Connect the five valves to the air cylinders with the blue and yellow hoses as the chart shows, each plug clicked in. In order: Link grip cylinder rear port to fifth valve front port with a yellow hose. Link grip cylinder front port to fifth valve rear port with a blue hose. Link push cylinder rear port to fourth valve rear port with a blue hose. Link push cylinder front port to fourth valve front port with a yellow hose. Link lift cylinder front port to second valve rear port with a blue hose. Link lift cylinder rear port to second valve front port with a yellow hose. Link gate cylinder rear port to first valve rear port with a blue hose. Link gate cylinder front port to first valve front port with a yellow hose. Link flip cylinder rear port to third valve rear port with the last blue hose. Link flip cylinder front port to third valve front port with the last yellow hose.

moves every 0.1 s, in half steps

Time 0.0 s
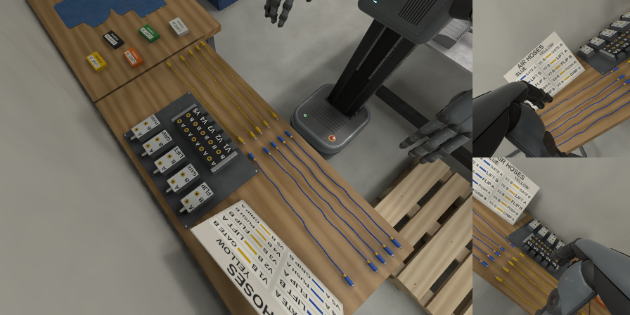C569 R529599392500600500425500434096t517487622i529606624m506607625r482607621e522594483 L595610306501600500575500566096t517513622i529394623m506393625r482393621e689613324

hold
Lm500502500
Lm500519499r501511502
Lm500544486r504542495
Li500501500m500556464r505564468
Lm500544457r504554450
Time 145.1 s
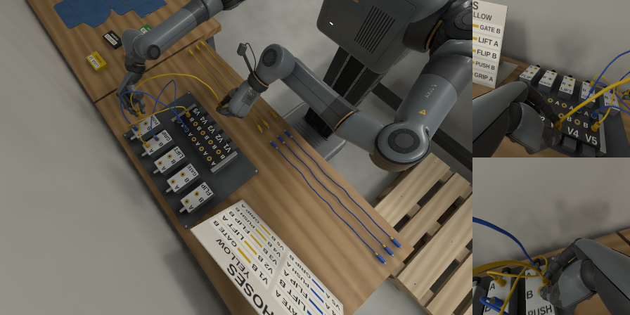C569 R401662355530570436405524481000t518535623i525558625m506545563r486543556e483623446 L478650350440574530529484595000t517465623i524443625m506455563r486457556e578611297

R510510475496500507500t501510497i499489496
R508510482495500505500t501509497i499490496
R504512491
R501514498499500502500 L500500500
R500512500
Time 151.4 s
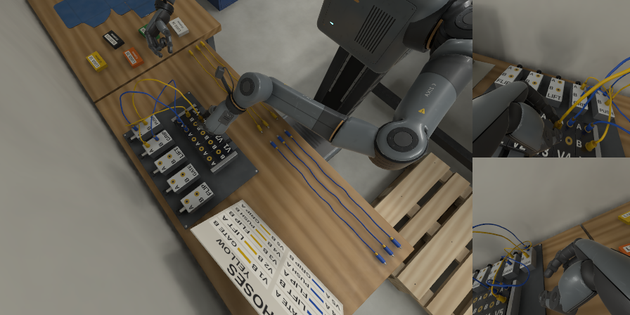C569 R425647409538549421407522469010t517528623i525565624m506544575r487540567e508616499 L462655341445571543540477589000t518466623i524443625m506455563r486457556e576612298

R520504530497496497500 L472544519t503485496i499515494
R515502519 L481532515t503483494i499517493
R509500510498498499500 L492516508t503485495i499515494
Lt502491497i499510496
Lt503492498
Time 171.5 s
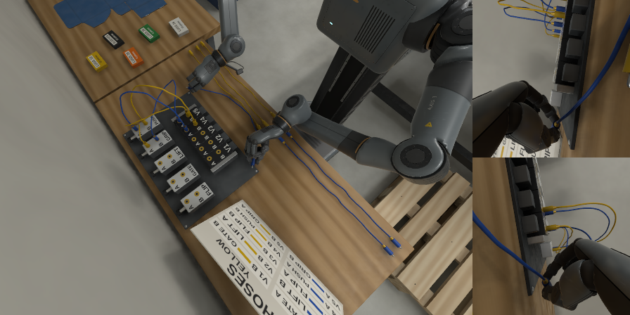C569 R445674392427568502463464414000t516536623i525559625m506544569r487541561e486588476 L505675313482566427592537510000t515463623i525442624m506456569r487460561e593617291

R539464533481514482500 L510460498523488511500m500500497r500500497
R540474535478518479500t503510497i499490496m500500497r500500497 L508466498528486512500
R526484529476518479500t503512496i499487495m500500497 L505474503530484511500t506482493m500500497r500499497
R507490521476518479500t503510497i499490496m500500497r500501498 L501476510528484513500
R485496512478518477500t503509498i499491497m500500497r500501498 L495476520528486513500e502508501
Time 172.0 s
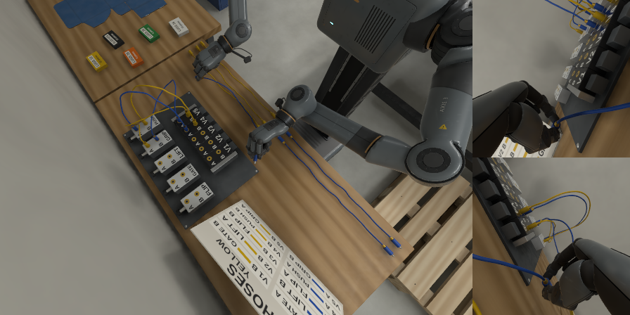C569 R452669400442581497443456430000t515536623i525559625m506544565r487541558e494583487 L506667315482581444585542533000t515463623i525442624m506456565r487459557e598616289

R468500504478520477500m500501498 L488476526528486513500m500499498r500499499e493506504
R452504498478520479500r500501499 L483478531530486513500e485510508
R440506492478518479500t503509497r500501499 L482480535530484513500
R431506487476518479500t503510497i499489496 L481482538530484513500
R426506484476518477500t504512496i499487495r500501500 L477480541528486513500
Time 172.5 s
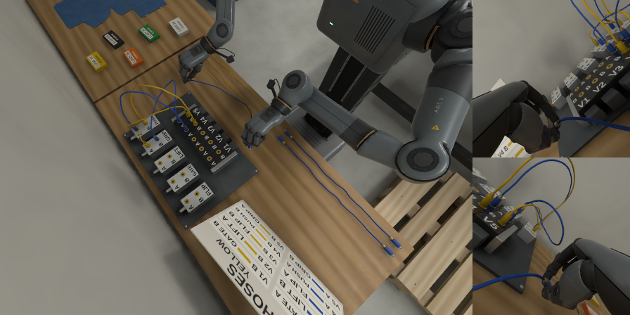C569 R437670397458590487424457452000t516536623i525559625m506545564r486542556e493583485 L501662325478591465574539555000t515463623i525442624m506455564r487458557e595620291

R430502483476518477500t504514495i499485494 L479480538528486513500
R438494485478518479500t504516494i498483493 L481482532530486513500
R452482483478520479500t504518493i498481492 L484484525530486513500t507482493i499518492r500499500e488514511
R466468482476520479500t505520493i499480491 L485484516528484513500
R487448483476518479500 L490484502528484513500
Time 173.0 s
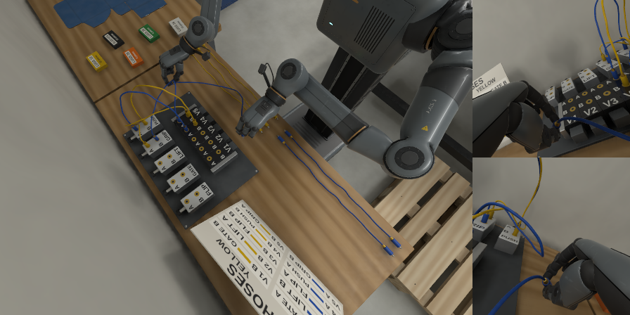C569 R425666392474593473409467475000t515537623i525559625m506545564r486543557e490584481 L496658332470594486560530574000t516463623i525442624m506455564r486457557e591625295

R508432483478518479500t505513496i499485494 L496488491530486513500
R528420479479518481500t505507498i499491497 L503490481530486513500
R541418475479518481500 L506490474528486513500
R546432470478518479500t504508497 L506490474528486513500e535508493
R546450463478518479500t503511496i499488495 L505488478528484513500e533506494
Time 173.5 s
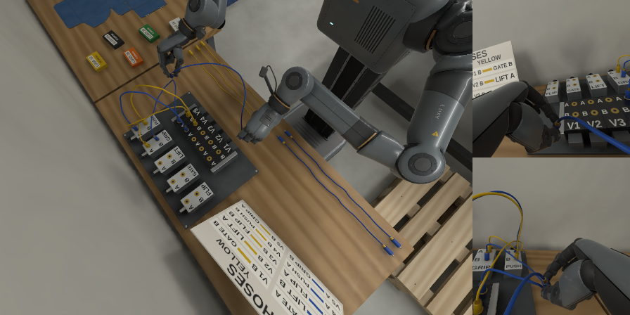C569 R434647385486589457402483496000t517536623i525559625m506545564r486543557e495578486 L496655328459591507547514587000t516463623i525442624m506455564r486457557e599629294

R543470458478518479500t503514495i499486494 L506488482528484513500
R544484454478518477500t502509497i499491496 L507488486528486513500
R544494452476518477500t503511497i499490496 L507488488528486513500
R543498450476518479500t503510497i499491497 L508488490528486512500
R540502455481518480500t503512497i499489496e481498472 L508488492526486512500
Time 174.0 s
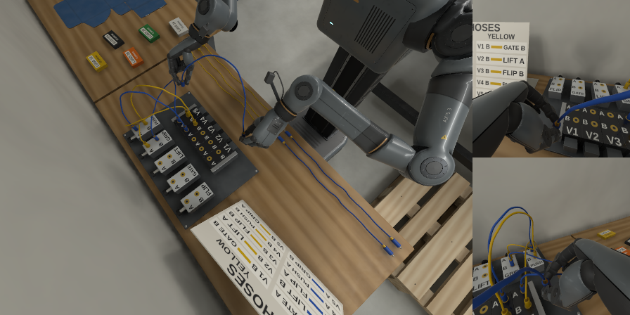C569 R446644372495580440401504514000t516536623i525559625m506545564r486543557e492578482 L497651325447581524534495594000t516463623i525442624m506455564r486457557e607633294

R535500460483514482500t503509497i499491497 L506490492523488511500
R529500468486512485500 L504492493518490508500
R521502476489508490500 L505494495514494505500e512502499
R511502487493504496500 L504496499507496502500
hold
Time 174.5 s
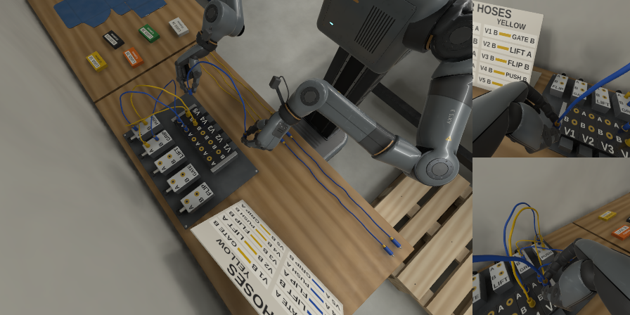C569 R452644365497574433404516521000t517536623i525559625m506545564r486543557e489578477 L498649324440575530528484595000t516463623i525442624m506455564r486457557e612635294

R500498500
hold
hold
hold
hold
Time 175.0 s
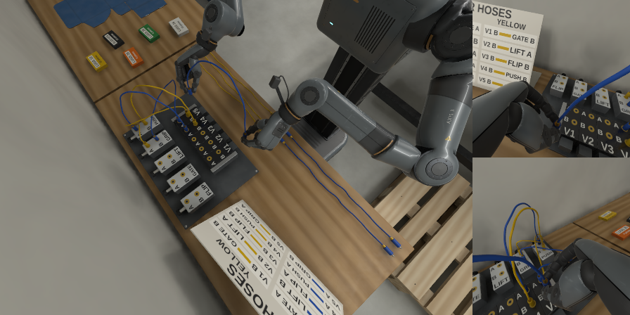C569 R452644365498574433403516521000t517536623i525559625m506545564r486543557e489578477 L498649324441575530528484595000t516463623i525442624m506455564r486457557e611635294

hold
hold
L500500500
Re500508500
Re500520506
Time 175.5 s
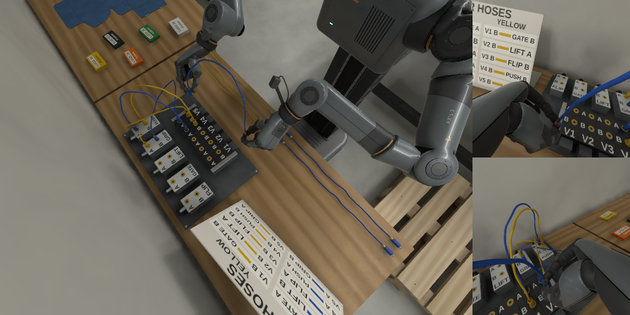C569 R452644365497574433403516521000t517536623i525559625m506545564r486543557e489578477 L498650324441575530528484595000t516463623i525442624m506455564r486457557e611635294

Re499530511
Re499532511
Re500530506
Re500532508 Lt507481493i498519492
Re501536510
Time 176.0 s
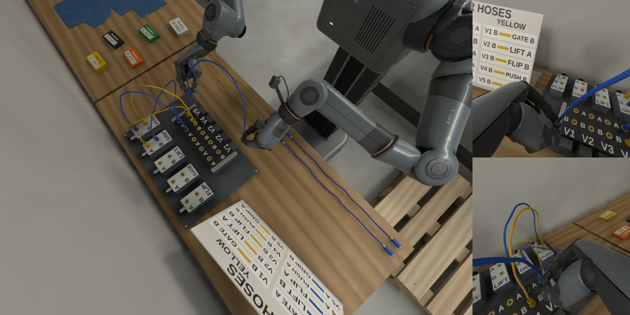C569 R452644365498574433403516521000t517536623i525559625m506545564r486543557e489586480 L498649324441575530528484595000t517463623i525441624m506455564r486457557e611635294

R500500500500502500500e500538506
Re500538508
Re500542508
R500500502e504548507 Le500500500
Re506554507
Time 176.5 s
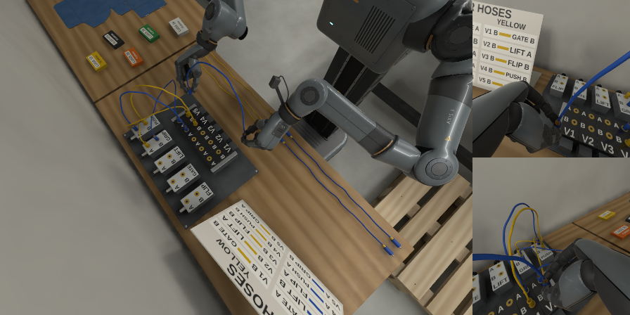C569 R452644365497574433404516521000t517536623i525559625m506545564r486543557e489597482 L498649324441575530528484595000t518463623i525441624m506455564r486457557e611635294

Re507562504
R500500500e508566500
Re510566498
R498500500
Re504518499
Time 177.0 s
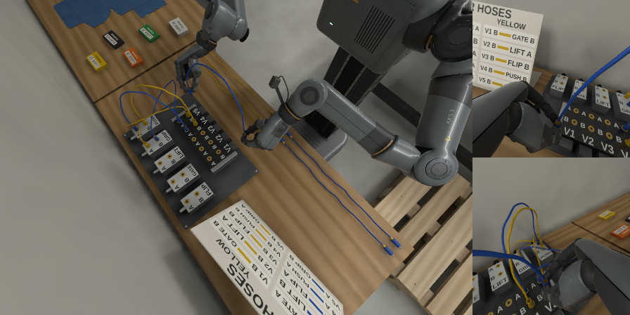C569 R451644365497574433403515521000t517536623i525559625m506545564r486543557e491612482 L498649324441575530528484595000t518463623i525441624m506455564r486457557e611635294

hold
Lt504481493
hold
hold
hold
hold
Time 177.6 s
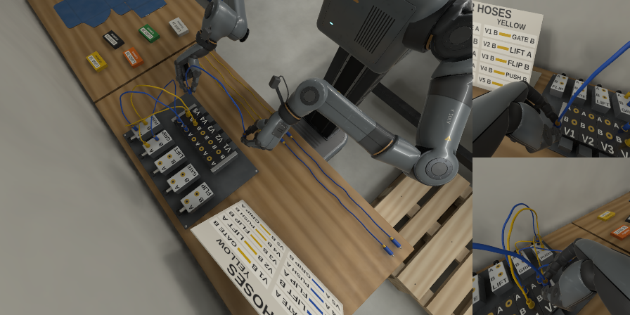C569 R451644365497574433403515521000t517536623i525559625m506545564r486543557e492613482 L498649324441575530528484595000t518463623i525441624m506455564r486457557e611635294

R489486488500502498500 L498498484
R477472475 L495496464
R466460463499500496500 L493496448
R456460456499502496500 L494498437
R443470446497504495500 L494498427e525478485
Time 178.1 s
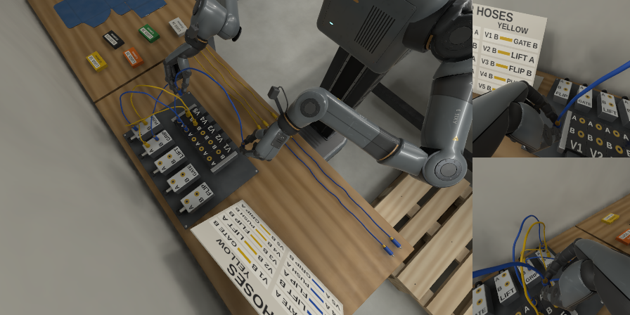C569 R444636358498574433404518522000t517536623i525559625m506545564r486543557e487614473 L497649314441575530528484595000t518463623i525441624m506455564r486457557e614632293

R437490438496504493500t502510497i499489496 L495498423500500502500e525476485
R442514432497502495500 L494502429
R453532429497502497500t503512497i499487495 L496506443
R471552433t503514496i499485494 L497502466
R486568437t504516495i499483493e501530438 L500500485
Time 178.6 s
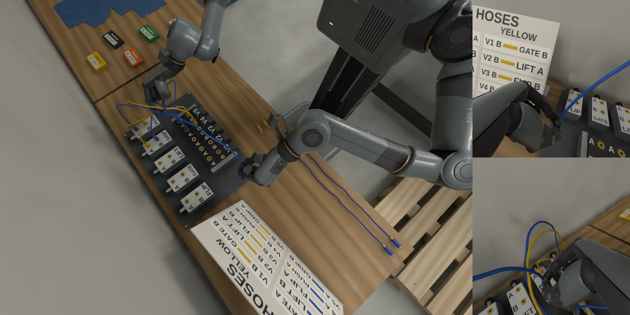C569 R431641340501572431406523523000t516536623i525559624m506545564r486543557e482620453 L495649298440574530528484595000t518463623i525441624m506455564r486457557e619628290

R496576443t504518493i499481492e505528445 L501500496
R499574447t504520493i498480491e508528449 L500500500
R501564454t503521492
R501554463
R501540473
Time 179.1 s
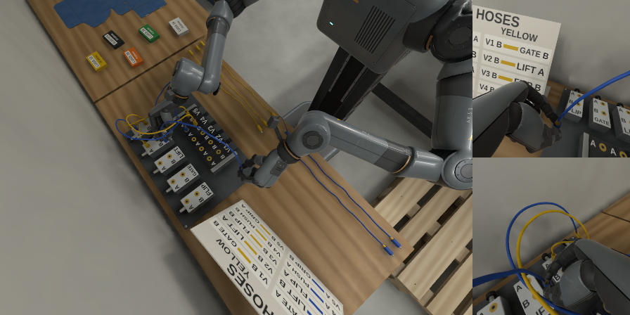C569 R430658327500572431406523523000t513538623i524558624m506545564r486543557e484627440 L495649298440574530528484595000t518463623i525441624m506455564r486457557e619628290

R501528481
R502514491t506516494i499484493
Rt505510497i499490496
R500500500t505508498i499492497
hold
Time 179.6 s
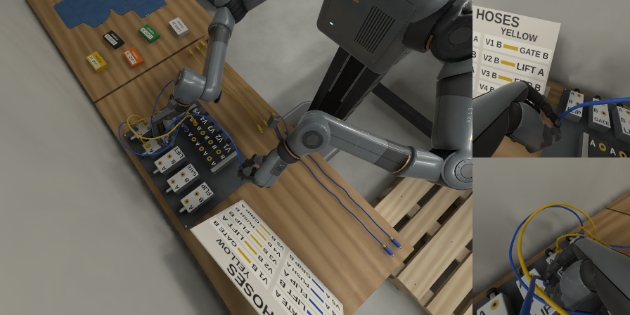C569 R430662324500572431406523524000t513538623i525559625m506545564r486543557e485628437 L495649298440574530528484595000t518463623i525441624m506455564r486457557e619628290

Rt505508498
hold
hold
hold
Lt503482493
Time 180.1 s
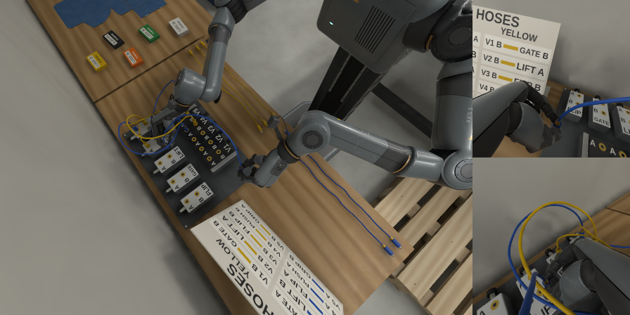C569 R430662324500572431406523524000t514537623i525559625m506545564r486543557e485628437 L495649298440574530528484595000t518463623i525441624m506455564r486457557e619628290

hold
R500502498500500498500
R498504490500500492500
R497506480499500488500
R496508476499500488500
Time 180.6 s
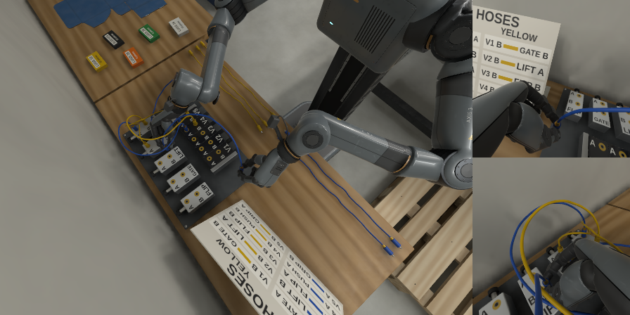C569 R430663322504572430407528523000t514537623i525559625m506545564r486543557e485628434 L495649298440574530528484595000t516463623i525442624m506455564r486457557e619628290

R497510478499500488500
R499508486500500492500
R498508492499500496500
R500512498500500498500
R500512500 Lt506482493
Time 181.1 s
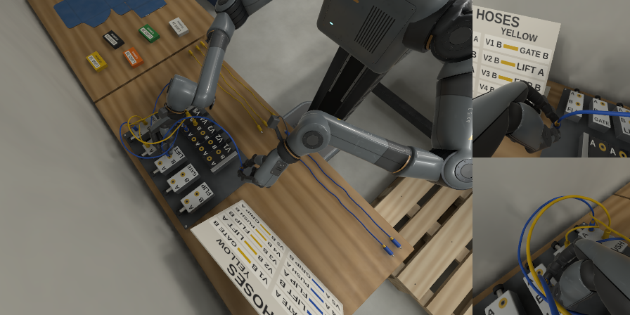C569 R429665318508571430409534523000t514537623i525559625m506545564r486543557e486628430 L495649298440574530528484595000t516463623i525442624m506455564r486457557e619628290

R502510500
R500508500
R500508500
R500510500i499490497
R500512500t503512496i499488496
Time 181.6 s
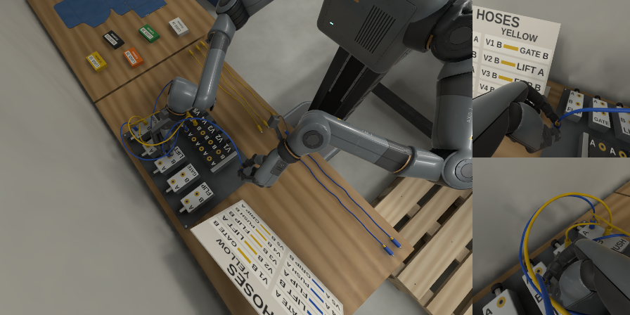C569 R429667318508571430409534523000t515537623i525559625m506545564r486543557e487629429 L495649298440574530528484595000t517463623i525442624m506455564r486457557e619628290

R500514502t504514495i499486495
Rt504516494i499484493
Rt504519493i498482492
Rt504520492i498481491
Rt505521492
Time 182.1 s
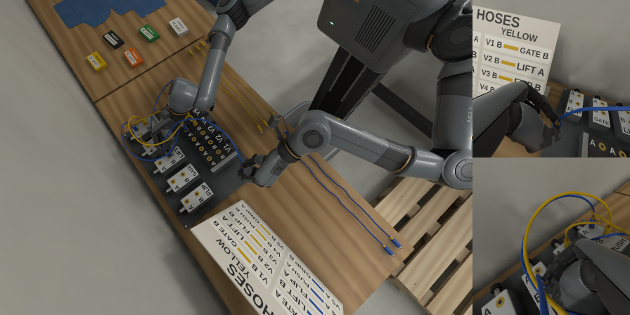C569 R429667318508570429409534523000t514537623i524557624m506545564r486543557e487629429 L495649298440574530528484595000t517463623i525442624m506455564r486457557e619628290

R500510500
hold
hold
hold
R498512499
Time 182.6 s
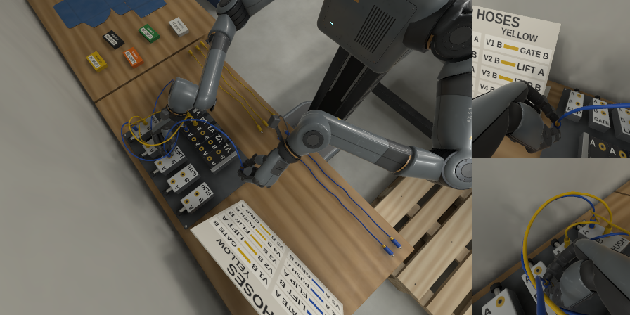C569 R430668318508570429409534523000t513537623i524557624m506545564r486543557e487629429 L495649298440574530528484595000t517463623i525442624m506455564r486457557e619628290

R496514499
R496518499
R498520499
R498522500
R496526501
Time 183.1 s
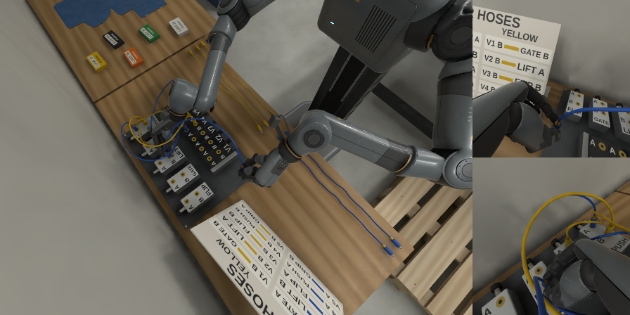C569 R429668318508570429408533523000t513536623i524557624m506545564r486543557e487629429 L496649298440574530528485595000t517463623i525442624m506455564r486457557e619628290

R496526501
R496528501
R496530501
hold
hold
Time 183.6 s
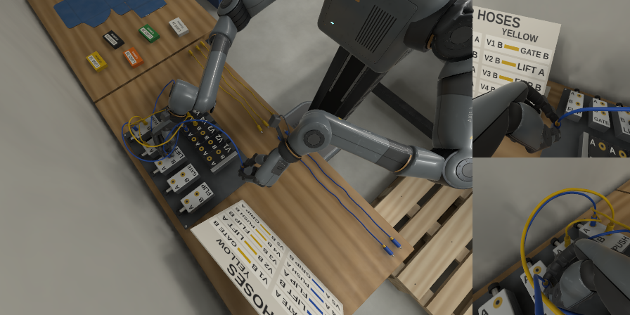C569 R429670318508570429409533523000t513536623i524556623m506545564r486543557e487630429 L496649298440574530528485595000t517463623i525442624m506455564r486457557e619628290

hold
R498522500
hold
hold
R498514500e496494499
R498506500
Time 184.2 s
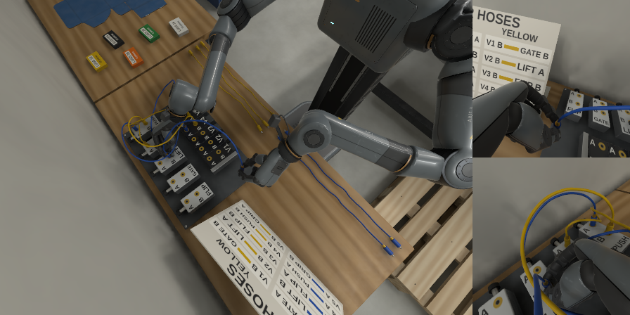C569 R429670318508570429409534523000t513536623i524556623m506545564r486543557e487629429 L496649298440574530528485595000t517463623i525442624m506455564r486457557e619628290

R498500499
R498498500i499483493
R498496500t506514495i499489495m500500502r500499502
Rt505501499i500500499m500499507r500498506
Rt505492501i501508501m500499507r500499507
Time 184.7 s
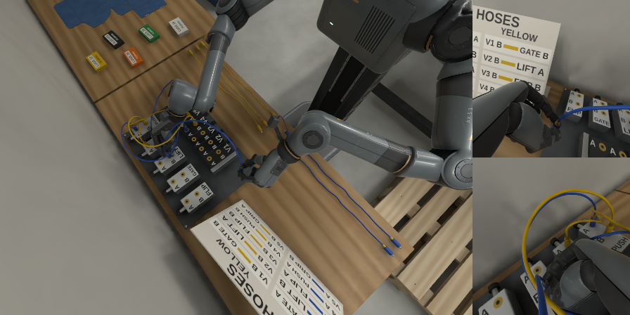C569 R429669318509571430409534523000t513535623i524557624m506544566r487542559e486628429 L495649298440574530528484595000t517463623i525442624m506455564r486457557e619628290

Rt504491501i501509502m500500506r500499505
Rt504492501i501509502m500500506r500499505
Ri500503500
Rt500499500 Li499520491
R500500502t499501500r500500501
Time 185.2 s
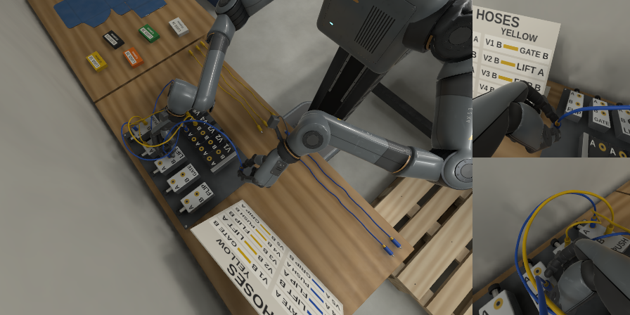C569 R429669318508571430409534523012t518526624i525565625m506544575r487540566e486628429 L495649298440574530528484595000t517463623i525442624m506455564r486457557e619628290

R501492512 L499500502
R502480524 L495502505
R501462537 L492502508500502500500
R501448545 L490500509
R502434555 L491500506
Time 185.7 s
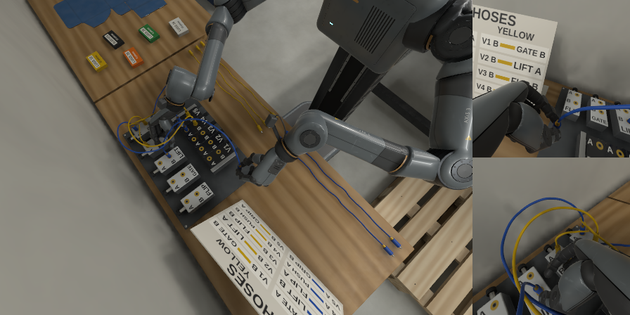C569 R429661325508571430409534523011t517527624i525565625m506544575r487540567e485627437 L494650299440574531529484594000t517463623i525442624m506455564r486457557e617629291

R501422562e485468562 L491502506
R500416566502500500500e487462563 L490502509
R501420570504498501500e491460562 L490500509
R501432578511494503500e496460565 L490502509500502500500
R499444587518490506500e498454566 L488502511
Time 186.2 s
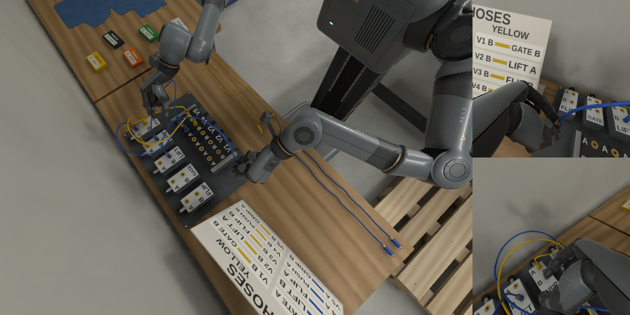C569 R429642344508573433408531523011t517527624i525565625m506544575r487540567e482617454 L491650301441574531529484594000t517463623i525442624m506455564r486457557e614630291

R500464591525486508500 L486502512
R500482591532484511500 L486502512
R499496585534484512500 L486502510500500498500
R499506579532484513500 L488502509
R499512577532484513500 L488504509502502500500
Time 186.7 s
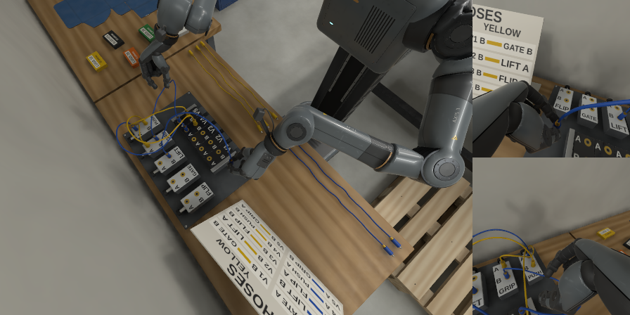C569 R429638368506589455403515517011t517527624i525565625m506544575r487540567e484607470 L487651304441575531530484594000t517463623i525442624m506455564r486457557e610631292

R498512575532484513500 L488504509
R500514572534484512500 L486502510500502500500
R500516572532484513500 L486502512500502500500
R500520572532484513500 L486502510500502500500
R500522572532484513500 L484502510502504500500
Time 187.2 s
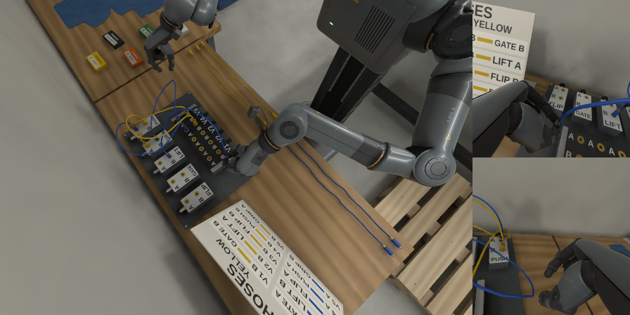C569 R428643388499599484400500505011t517527624i525565625m506544575r487540567e489600481 L484652307442575533532483593000t517463623i525442624m506455564r486457557e606631293

R499526570532484513500e521466536 L483502513501506498500
R499530570532486513500e522464530 L483504513
R501532570532486513500e524470529 L479504514501504498500e480492501
R504536571532484513500 L477506516502506500500
R508538574532484513500 L473502517500506500500
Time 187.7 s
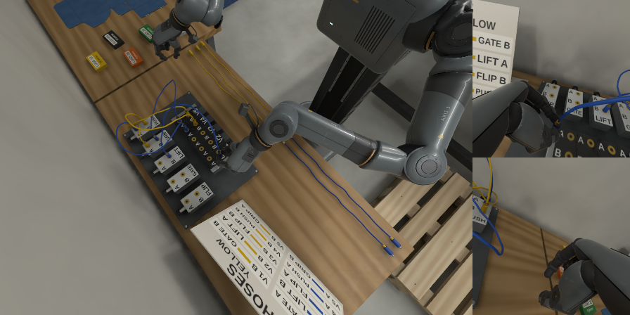C569 R428651409487598512401488489011t517527624i525565625m506544575r487540567e495591489 L478653310445575536536482592000t517463623i525442624m506455564r486457557e601630294

R515540575532484513500 L472506521
R519538574532484513500 L471506524501502498500
R523542575532486513500 L469508524501504498500
R524542572530486513500 L469512524
R522540571530484513500 L469516524
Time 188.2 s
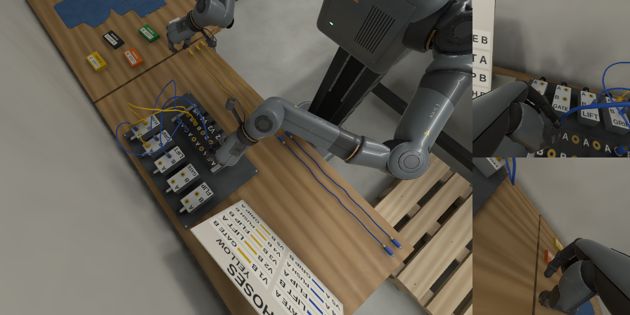C569 R432661429472589537406482471011t517527624i525565625m506544575r487540567e502584495 L470655316447576539538481590000t517463623i525442624m506455564r486457557e592631298

R521536565528486512500 L472524521
R518532555523490509500 L476530519
R513524542518492506500 L483528515
R510516531514494505500 L488522509
R506508515 L493514506t506482494
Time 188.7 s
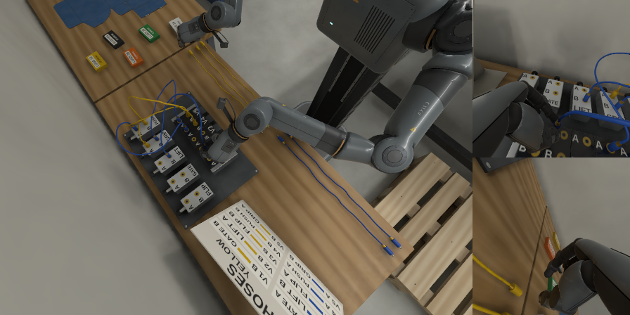C569 R436669443461577550411482458011t517527624i525565625m506544575r487540567e505580496 L464662321447576539539481590000t517463623i525442624m506455564r486457557e587634302

hold
R500500500
R500500500 L502498500500502500500
hold
hold
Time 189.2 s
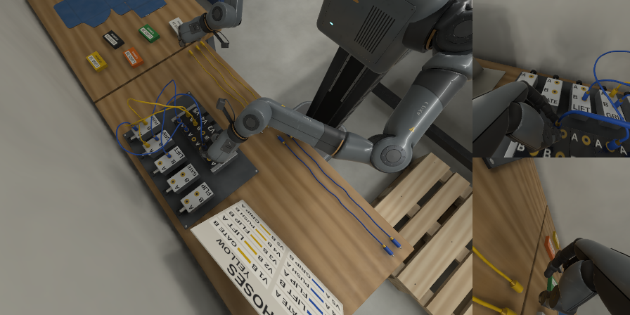C569 R436669444461577551411482458011t517527624i525565625m506544575r487540567e505580497 L464662321448576539539481590000t518464624i524442624m506455564r486457557e587634303

L500500498
hold
L500500500
hold
hold
L489506507503500497500
